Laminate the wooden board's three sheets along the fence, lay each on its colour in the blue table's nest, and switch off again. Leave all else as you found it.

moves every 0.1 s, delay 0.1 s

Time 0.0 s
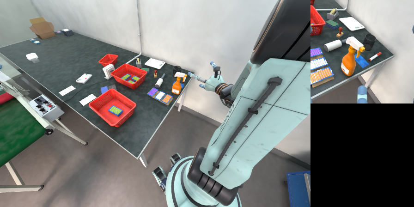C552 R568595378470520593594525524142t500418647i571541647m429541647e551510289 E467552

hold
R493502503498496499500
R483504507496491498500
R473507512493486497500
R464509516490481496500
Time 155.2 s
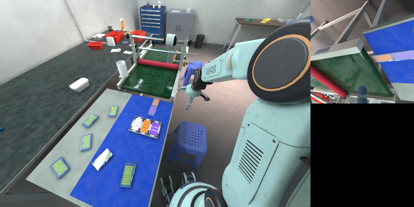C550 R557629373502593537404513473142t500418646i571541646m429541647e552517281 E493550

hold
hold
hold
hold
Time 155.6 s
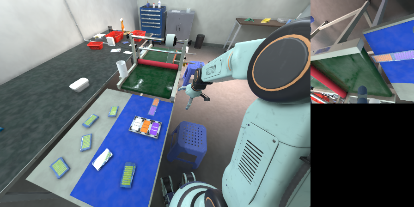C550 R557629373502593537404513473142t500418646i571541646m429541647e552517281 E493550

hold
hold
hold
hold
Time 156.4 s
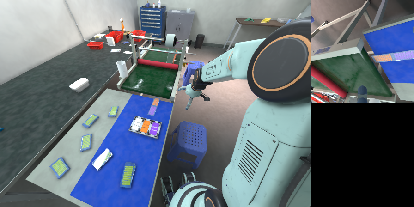C550 R557629373502593537404513473142t500418646i571541646m429541647e552517281 E493550

Ri498499501
Rt500498499m502499501
Rt500498499m502499501
Rt500498499i498499501
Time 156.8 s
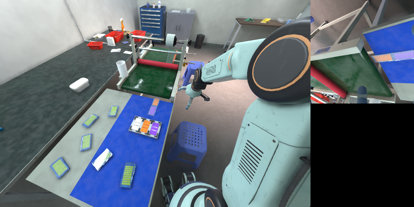C550 R557629373502593537404513473142t500416645i569540647m429541647e552517281 E493550

Rt500498499m502499501
Rt500498499i498499501m502499501
Rt500498499i498499501
Rt500498499m502499501
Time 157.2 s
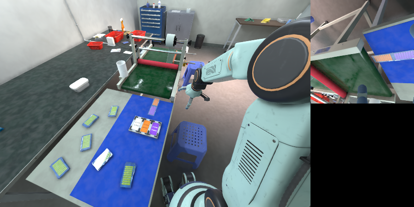C550 R557629373502593537404513473142t500413644i568539648m431540648e552517281 E493550

Rt500498499i498499501
Rt500498499
Rt500498499i498499501
Rt500498499
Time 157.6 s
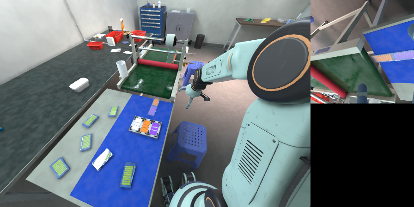C550 R557629373502593537404513473142t500411643i566538649m433539649e552517281 E493550

Rt500498499i498499501
Rt500498499
Rt500498499
R498501499500499500500t500498499
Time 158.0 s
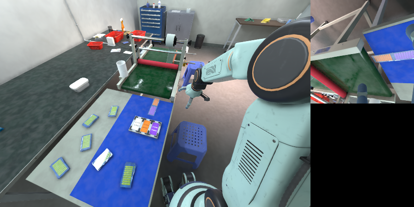C550 R557629373502593537404513473142t500409642i564537650m433539649e552517281 E493550

R489506496500496498500t500498499
R479512493499492496500t500498499
R467519489498487494500t500498499
R460522486498484493500t500498499
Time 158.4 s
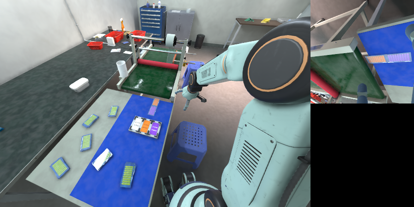C550 R552632372503593537407516467142t500407641i564537650m433539649e551518282 E493550

R458524485498484493500t500498499
R458524485498483492500t500498499
R458524485498483492500t500498499
R457524485498483493500t500498499
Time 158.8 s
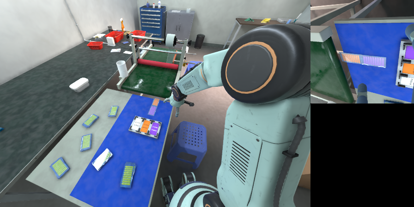C550 R532643364505594535422525442142t500404640i564537650m433539649e544520285 E493550

R457525485498483493500t500498499
R457525485498483493500t500498499
R458524485498483493500t500498499
R456525485498483492500t500498499
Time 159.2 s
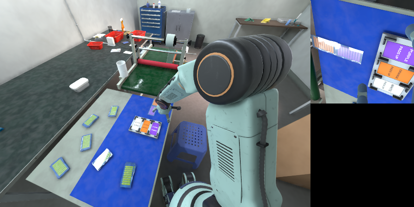C550 R513654357507594533443531424142t500402639i564537650m433539649e534525290 E493550

R456524485499483493500t500498499
R460522486499484494500t500498499
R469518489498487495500t500498499
R478513492499491496500t500498499
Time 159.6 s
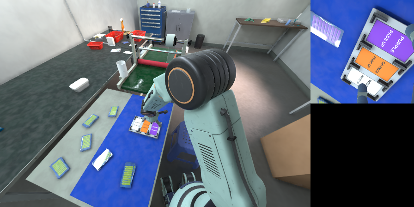C550 R495664351509594533468534412142t500399637i564537650m433539649e522532293 E493550

R488506496t500498499
R497502499500499500500
R500500500t500498499
hold
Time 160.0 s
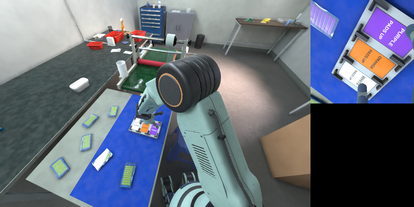C550 R491667349510594533473535410142t500397636i564537650m433539649e517535294 E493550

Rt500498499
Rt500498499
Rt500498499
Rt500499499
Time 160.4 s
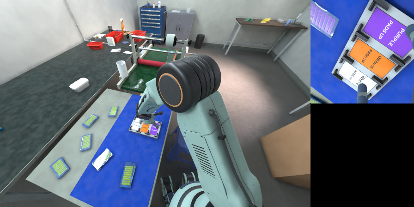C550 R491667349510594533473535410142t500396635i564537650m433539649e517535294 E493550

Rt500498498
hold
hold
Rt500498498
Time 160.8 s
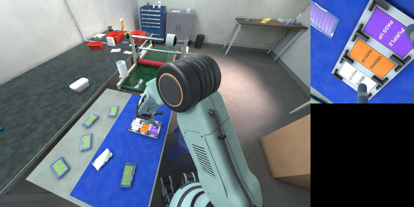C550 R491667349510594533473535410142t500394633i564537650m433539649e517535294 E493550

hold
hold
R501502511t500498498
R503505523
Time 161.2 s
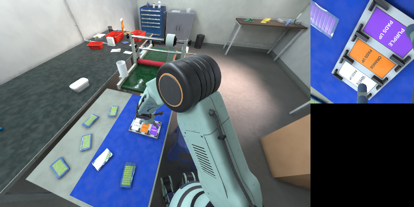C550 R491667349510594533473535410142t500392631i564537650m433539649e517535294 E493550

R504509534
R505510541t500498498
R505511545
R505510545500501500500
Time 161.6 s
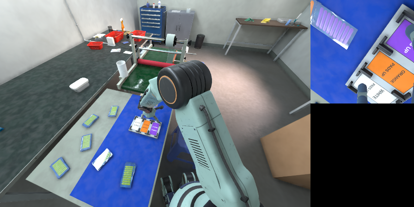C550 R492671366510594533473534410142t500390629i564537650m433539649e518542301 E493550

R505510544t500498498
R505510542
R503507533
R502505523t500499499
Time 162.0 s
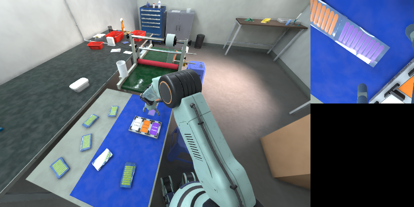C550 R494675382510594532473534410142t500388627i564537650m433539649e519553310 E493550

R501502512t500499499
Rt500499499
Rt500499499
Rt500499499
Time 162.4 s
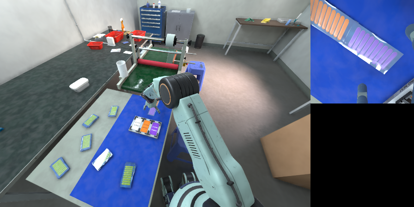C550 R495676389510594533473534410142t500387626i564537650m433539649e519558313 E493550

hold
hold
hold
hold
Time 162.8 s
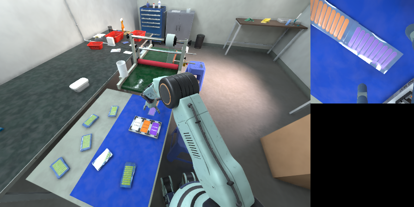C550 R495676389510594533473535410142t500386625i564537650m433539649e519558313 E493550

hold
hold
hold
hold
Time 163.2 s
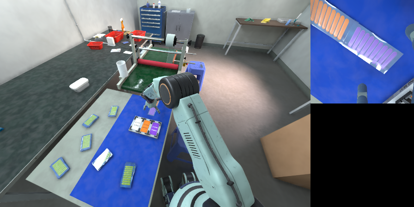C550 R495676389510594533473535410142t500386625i564537650m433539649e519557313 E493550

hold
hold
hold
R500501500
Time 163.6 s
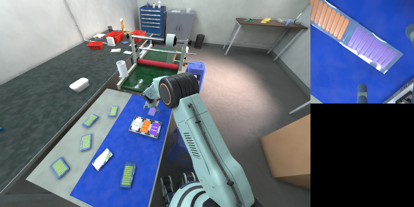C550 R495676389510594533473535410142t500386625i564537650m433539649e519557313 E493550

R500503501
R500504502
R500505502
R500506502
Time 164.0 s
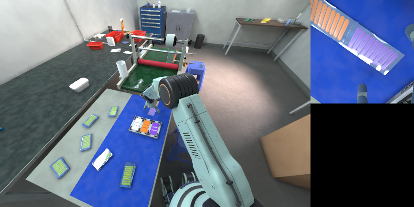C550 R495677389510594533473535410142t500386625i564537650m433539649e519558313 E493550

R500506502
R499505502
R499505502
R499505502
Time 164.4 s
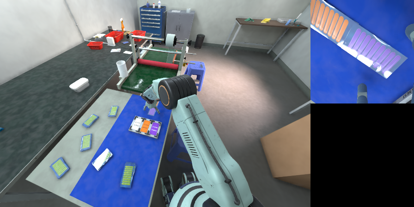C550 R494680390510594533473535410142t500386625i564537650m433539649e518561314 E493550

R500505502
R500505501
R500505500
R500504500
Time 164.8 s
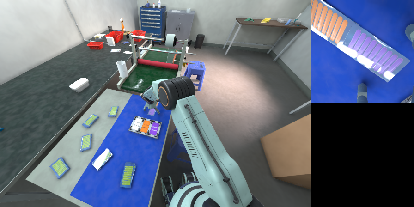C550 R494682391510594533473534410142t500386625i564537650m433539649e518563315 E493550

R500503500
R500503500
R500500500
hold
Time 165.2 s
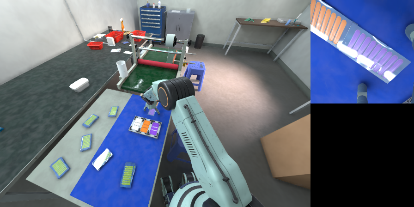C550 R494683391510594533473534410142t500386625i564537650m433539649e518564316 E493550

hold
hold
hold
hold
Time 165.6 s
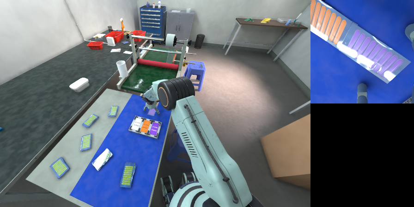C550 R494683391510594533473535410142t500386625i564537650m433539649e518563315 E493550

hold
hold
hold
R499503500
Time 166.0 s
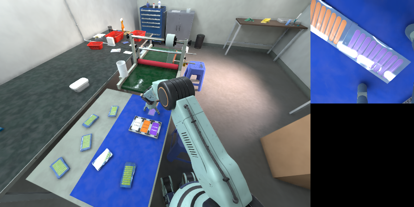C550 R494683391510594533473535410142t500386625i564537650m433539649e518563315 E493550

R499506500499500500500
hold
R500506501
hold
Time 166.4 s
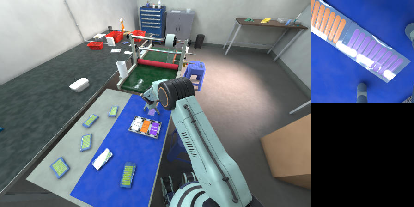C550 R494683391509594532473533410142t500386625i564536650m433538649e518564316 E493550

hold
hold
hold
hold
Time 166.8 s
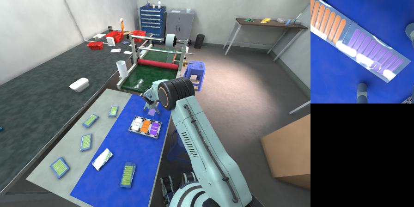C550 R494683391509594532473533410142t500386625i565536650m434538649e518564316 E493550

hold
hold
hold
hold
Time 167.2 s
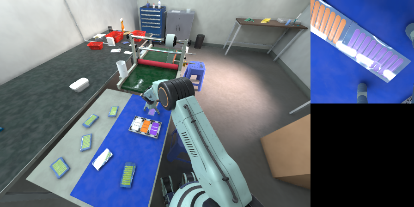C550 R494683391509594532473533410142t500386625i565536650m434538649e518564316 E493550

hold
hold
hold
hold
